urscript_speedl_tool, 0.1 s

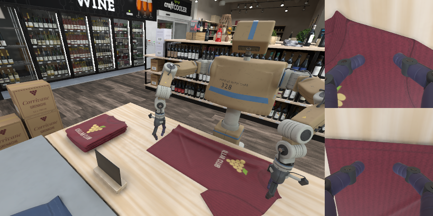R -1 600 816, 1 100 0, 62 0 79, 39, tips 0 -28 146, 0 27 147. L 482 601 438, 0 100 0, -62 0 -78, 38, tips 0 28 146, 0 -27 147. Base. Camera 1469, 1 44 90, 100 -3 0

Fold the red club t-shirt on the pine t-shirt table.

speedl(in_tool([-0.003, 0.016, 0.073, 0.00, 0.00, 0.00]), a=5) # right
rq_move(177) # right
set_thumb([0.000, 0.000, 0.000]) # right
set_index([0.000, 0.000, 0.000]) # right
speedl(in_tool([0.008, -0.012, 0.072, 0.00, 0.00, 0.00]), a=5) # left
rq_move(178) # left
set_thumb([0.000, 0.000, 0.000]) # left
set_index([0.000, 0.000, 0.000]) # left
set_base([0.000, 0.000, 0.00])
